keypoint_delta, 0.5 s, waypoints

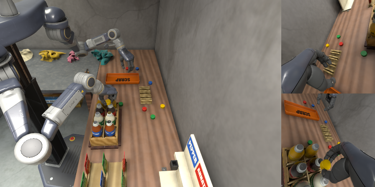R -151 633 649, 0 100 0, 65 0 76, 23, tips 15 26 124, 23 66 125, 6 64 125, -10 43 56, -22 42 51. L -74 634 976, 0 100 0, -79 0 62, 37, tips 15 -21 124, 24 -73 125, 6 -73 125, -10 -41 66, -22 -39 60. Base. Camera 834, 2 66 75, 100 -4 0

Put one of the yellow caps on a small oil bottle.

R442510574509500512491500488t501514496i499493498m500492497r500500500l500500500 L500500500497500502504500497t500500500i500500500m500500500r500500499l500500500 B500500500
